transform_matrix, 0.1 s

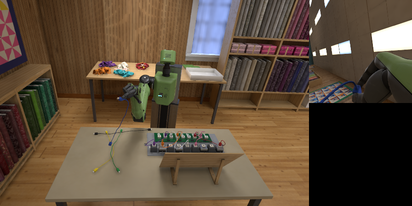R 697 -137 1349, 93 -34 -12, 30 55 78, 6, tips 16 31 124, 16 59 125, 7 45 63, -10 43 56. Base. Camera 1527 187 1801, -87 -16 -47, -21 98 6
matrix: 0.199 0.299 0.933 0.697 0.766 0.547 -0.338 -0.137 -0.612 0.782 -0.120 1.349; gripper: 0.006; thumb: 0.016 0.031 0.124; index: 0.016 0.059 0.125; middle: 0.007 0.045 0.063; ring: -0.010 0.043 0.056
base: 0.000 0.000 0.000

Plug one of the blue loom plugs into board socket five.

matrix: 0.200 0.297 0.934 0.698 0.764 0.549 -0.338 -0.137 -0.613 0.781 -0.118 1.349; gripper: 0.000; thumb: 0.018 0.044 0.120; index: 0.018 0.047 0.121; ring: -0.010 0.042 0.056
